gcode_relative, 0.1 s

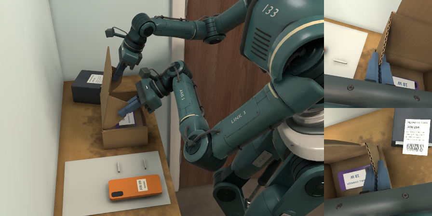R 537 -214 904, 48 10 -87, 18 -98 -1, 2. L 489 -29 895, 82 22 -53, 27 -96 1, 2. Base. Camera 322 872 1571, 4 -81 -59, -100 -5 0

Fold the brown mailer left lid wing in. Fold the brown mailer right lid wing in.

T1 G91 G1 X-4.0 Y-0.1 Z-4.1 A1.2 B-3.6 C-1.2 S0.0
T2 G91 G1 X-2.9 Y-1.5 Z-4.5 A0.5 B-3.8 C1.1 S0.3
